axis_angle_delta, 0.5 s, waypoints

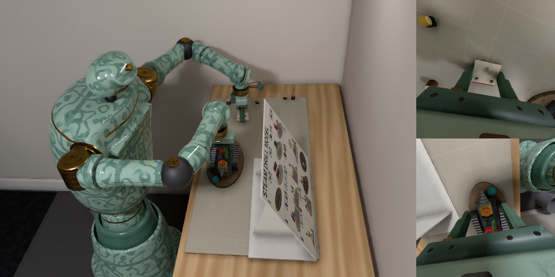R 441 78 105, 0 0 -100, -98 -18 0, 70. L 425 447 23, 0 -1 -100, 27 -96 0, 51. Base. Camera 835 -980 1152, -29 71 -64, 95 30 -10

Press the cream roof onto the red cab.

right position: 0.7 -9.1 5.9; rotation: 0.23 0.92 0.31 0.1
left position: -0.1 -2.8 3.0; rotation: 0.03 -0.01 1.00 10.2; gripper: 4.2
base: 0.0 0.0 0.0
